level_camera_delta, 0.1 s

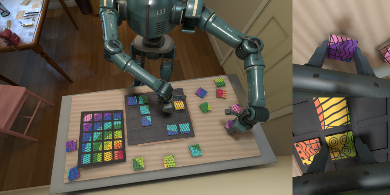R 94 776 291, 17 99 2, 13 0 -99, 56. L 438 784 173, 1 100 -1, 64 0 77, 53. Base. Camera 820, -4 91 41, 100 4 0

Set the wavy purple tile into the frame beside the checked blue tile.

R495483502500500501512 L496481500500499500495 B500500500
